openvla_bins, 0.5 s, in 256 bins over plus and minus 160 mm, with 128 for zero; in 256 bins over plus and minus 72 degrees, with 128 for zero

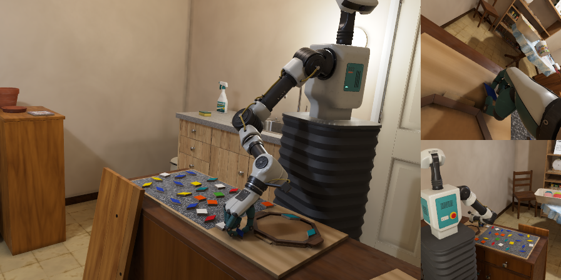R 84 285 1007, -7 98 21, -82 6 -57, 10, tips 18 28 106, 18 63 108, 6 43 72, -10 40 63, -21 40 57. Base. Camera 496, 7 -97 -21

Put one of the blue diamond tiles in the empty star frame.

150 100 129 129 124 127 0 128 129 128 128 126 127 128 128 124 128 128 125 128 128 125 128 128 128
